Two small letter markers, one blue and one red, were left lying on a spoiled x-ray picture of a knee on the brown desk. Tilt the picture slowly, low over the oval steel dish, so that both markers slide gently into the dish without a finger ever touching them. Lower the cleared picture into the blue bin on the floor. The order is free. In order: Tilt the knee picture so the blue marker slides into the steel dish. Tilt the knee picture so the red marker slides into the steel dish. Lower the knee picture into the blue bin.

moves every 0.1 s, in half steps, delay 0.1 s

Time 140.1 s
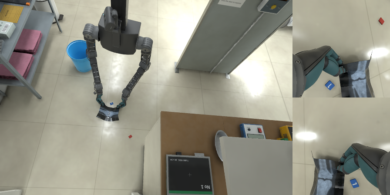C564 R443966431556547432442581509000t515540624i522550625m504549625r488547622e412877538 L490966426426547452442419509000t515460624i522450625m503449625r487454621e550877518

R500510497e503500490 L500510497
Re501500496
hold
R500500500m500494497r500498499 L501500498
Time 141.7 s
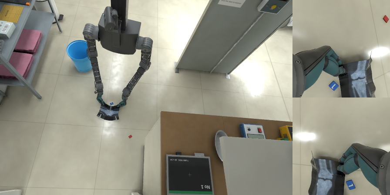C564 R444968436555548432441580509000t515540624i522550625m503549625r488548622e414877540 L490968431426548453442419509000t515460624i520450625m503450625r488454621e551877520

R503500522 L503500522e504496518
R502500521 L503500522e504498518
R503500520 L503500520e502498517
R502502514 L502500514e503498512
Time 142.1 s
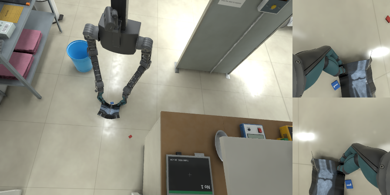C564 R445968441555548432441580509000t515540624i522550625m503549625r488548622e414877545 L491968435426548453442419509000t515460624i520450625m503450625r488454621e552877525

R501500508 L501500508e502498507
L500500503e500500503
Le502500501
R500500500 Lt501475489r500499500
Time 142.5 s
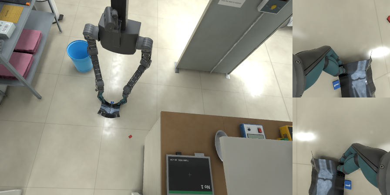C564 R445968442555548432441580509000t515540624i522550625m503549625r488548622e414876546 L491968437426548453442419509000t515460624i520450625m503450625r488454621e553876526

hold
hold
R502496501500500497500 L500496500498498499500
R501490498m502493496r501497499 L500490500
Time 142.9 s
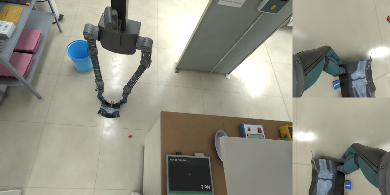C564 R445968443555548432441580509000t515540624i522550625m503549625r488548622e414876546 L491968437426548453442419509000t515460624i520450625m503449625r488453621e553876526

R498480499 L498480499
R498470499 L500470500
R502458501e486494519 L500460503
R502452507e484492525 L502452507
